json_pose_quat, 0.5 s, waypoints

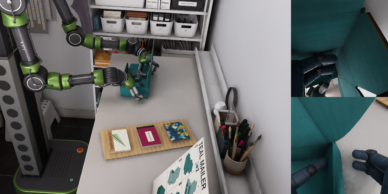R 607 -76 34, 74 1 -68, -7 -99 -9, 45, tips 0 -31 131, 12 31 132, -12 30 132. L 630 124 23, 24 -78 -58, 93 2 36, 19, tips 0 22 131, 12 -13 129, -12 -15 131. Base. Camera 608 -1318 923, 0 81 -59, 100 3 5
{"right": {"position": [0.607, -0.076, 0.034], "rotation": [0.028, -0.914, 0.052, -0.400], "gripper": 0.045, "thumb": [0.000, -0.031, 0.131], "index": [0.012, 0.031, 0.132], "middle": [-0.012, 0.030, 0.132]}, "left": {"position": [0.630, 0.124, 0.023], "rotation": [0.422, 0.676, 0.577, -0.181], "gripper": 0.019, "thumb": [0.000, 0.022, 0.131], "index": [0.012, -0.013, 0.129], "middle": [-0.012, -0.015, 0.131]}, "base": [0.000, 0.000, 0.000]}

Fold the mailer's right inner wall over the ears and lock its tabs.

{"right": {"position": [0.613, -0.076, 0.030], "rotation": [0.020, -0.905, 0.053, -0.421], "gripper": 0.021, "thumb": [0.000, -0.022, 0.127], "index": [0.012, 0.024, 0.129], "middle": [-0.012, 0.023, 0.129]}, "left": {"position": [0.627, 0.124, 0.015], "rotation": [0.423, 0.679, 0.573, -0.179], "gripper": 0.003, "thumb": [0.000, 0.015, 0.129], "index": [0.012, -0.013, 0.130]}, "base": [0.000, 0.000, -0.001]}
